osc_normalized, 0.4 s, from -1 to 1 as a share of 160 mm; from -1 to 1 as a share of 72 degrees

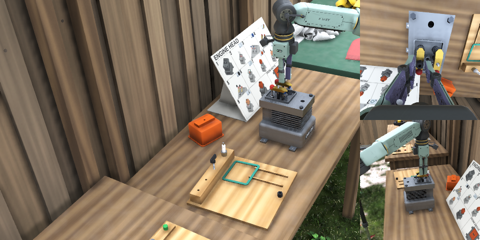R 663 36 238, 0 0 -100, -47 88 0, 20. Base. Camera -441 1065 1088, 73 -39 -56, -53 -84 -11

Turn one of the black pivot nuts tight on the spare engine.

[0.001, 0.000, -0.002, 0.001, -0.007, 0.665, 0.66, 0.000, 0.000, 0.000]
